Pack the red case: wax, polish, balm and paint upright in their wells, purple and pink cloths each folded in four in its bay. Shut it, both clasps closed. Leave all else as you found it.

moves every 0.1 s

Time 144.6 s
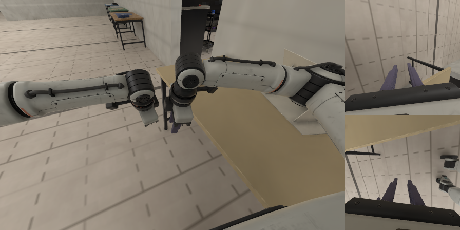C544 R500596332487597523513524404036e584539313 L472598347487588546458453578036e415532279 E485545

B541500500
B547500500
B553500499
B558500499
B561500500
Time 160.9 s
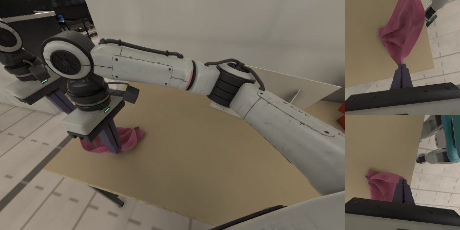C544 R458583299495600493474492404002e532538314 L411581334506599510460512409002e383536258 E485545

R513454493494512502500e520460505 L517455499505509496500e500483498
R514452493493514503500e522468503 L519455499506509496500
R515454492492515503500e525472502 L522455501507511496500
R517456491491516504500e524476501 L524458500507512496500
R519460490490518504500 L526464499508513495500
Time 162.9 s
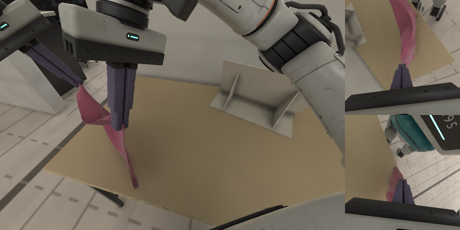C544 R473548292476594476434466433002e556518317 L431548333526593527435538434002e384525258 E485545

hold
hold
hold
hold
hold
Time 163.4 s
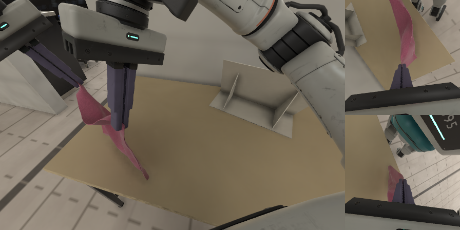C544 R473548292476594476434466433002e556518317 L431548333526593527435538434002e384525258 E485545

hold
hold
hold
hold
hold
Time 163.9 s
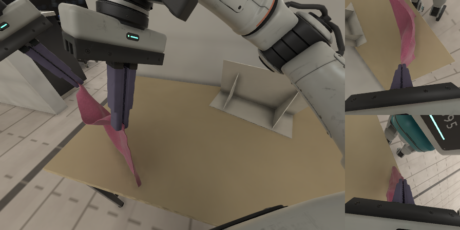C544 R473548292476594476434466433002e556518317 L431548333526593527435538434002e384525258 E485545

hold
hold
hold
hold
hold
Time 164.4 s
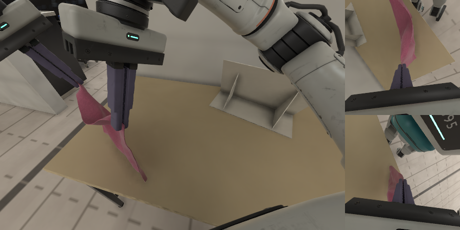C544 R473548292476594476434466433002e556518317 L431548333526593527435538434002e384525258 E485545

hold
hold
hold
hold
hold
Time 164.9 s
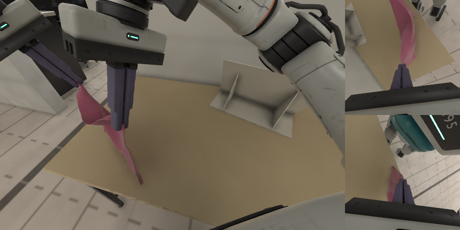C544 R473548292476594476434466433002e556518317 L431548333526593527435538434002e384525258 E485545

hold
hold
hold
hold
hold
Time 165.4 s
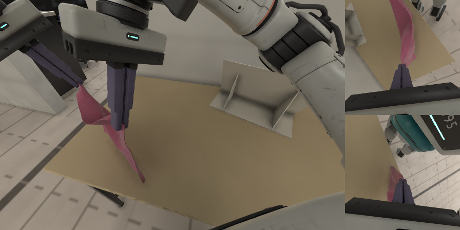C544 R473548292476594476434466433002e556518317 L431548333526593527435538434002e384525258 E485545

hold
hold
hold
R502500497 L498500503
R505501495 L496501506
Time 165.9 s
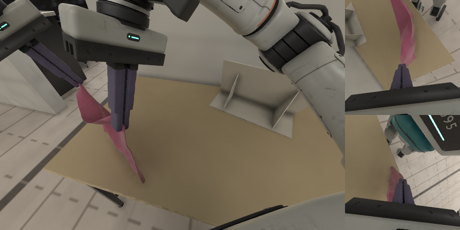C544 R474548291476594476434466433002e556518317 L431548334526593527435538434002e384525259 E485545

R510505497501501500500 L497505511501500499500
R515510501501501499500 L500511516502500498500
R519517509502500497500 L508518519503500497500
R522524516503500496500 L516524522504500497500
R523528520504500495500 L521527523504500496500
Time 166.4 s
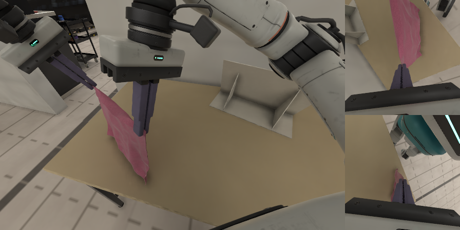C544 R483557295480596480432472432002e564522317 L435558344531590530436543436003e386530262 E485545

R524528523505500495500 L523528523505500496500
R523528524505500495500 L523528524505500496500e506516507
R523529523505500495500 L523528523505500495500e507515507
R523529523505500495500 L523529523505500495500
R523528523504500496500 L522529523505499496500
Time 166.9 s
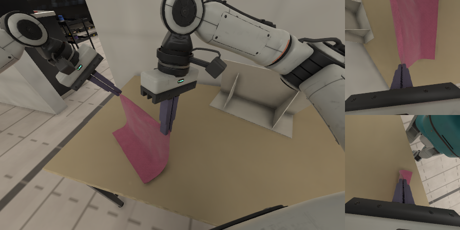C544 R496573308489599489430484430002e574529317 L448573357538584538440554440003e391539266 E485545

R523528523504500496500e520508496 L522528523505499496500
R523529523505500495500 L522529523505500496500
R522529523505500495500 L522529522505500495500
R522529522504500496500 L522529522504500495500
R521528521504500496500 L521528521504500496500
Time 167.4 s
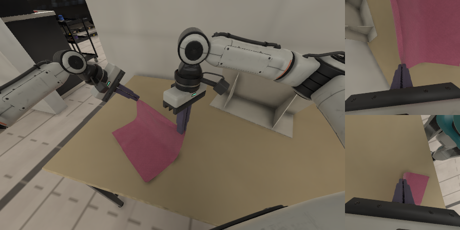C544 R509589321497600496430495429002e584534315 L460589369545578544445563445003e399550271 E485545

R519526519504500497500 L519525519504500497500
R514519514503500498500 L514519514503499498500e512508504
R509511509502500498500 L508512509502499499500
R504506504 L503505504502500499500
L501503501
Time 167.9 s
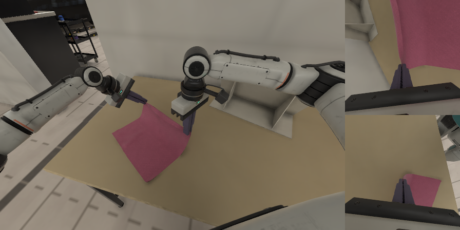C544 R514598326500600500430500429002e588538313 L466598375547574548448567447003e405555274 E485545

hold
hold
hold
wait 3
R496498496 L496498496498500502500
R490497491501501500500 L491497492496500504500
